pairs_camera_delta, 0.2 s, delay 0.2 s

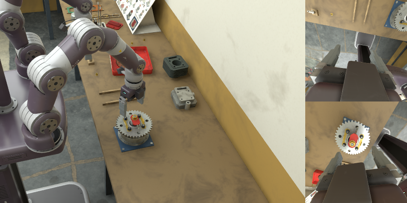R -86 21 1419, -9 72 69, -65 48 -59, 94. L -288 -224 1484, -8 71 70, 32 68 -66, 94. Base. Camera 1199, 9 -72 -69

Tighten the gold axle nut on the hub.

R: position x=-7 y=-17 z=-20 rotation rx=+4.4 ry=-36.8 rz=-35.0 | L: position x=+0 y=+0 z=+0 | base forward=+0 left=+0 turn_left=+0.0
